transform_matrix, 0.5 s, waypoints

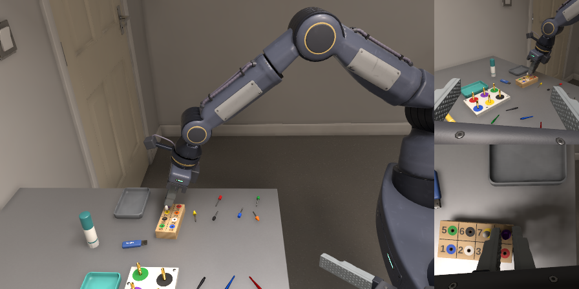R 672 -81 49, 36 7 -93, 19 -98 0, 13. L 358 270 229, 83 -55 -7, -56 -82 -12, 110. Camera 400 592 647, 18 -83 -53, -98 -18 -4
right matrix: 0.912 0.190 0.364 0.672 0.177 -0.982 0.068 -0.081 0.371 0.003 -0.929 0.049; gripper: 0.013
left matrix: -0.007 -0.559 0.829 0.358 -0.137 -0.821 -0.554 0.270 0.991 -0.118 -0.071 0.229; gripper: 0.110

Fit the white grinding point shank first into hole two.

right matrix: 0.926 0.133 0.354 0.671 0.123 -0.991 0.052 -0.063 0.358 -0.004 -0.934 0.076; gripper: 0.016
left matrix: -0.008 -0.558 0.830 0.358 -0.138 -0.821 -0.554 0.270 0.990 -0.119 -0.070 0.229
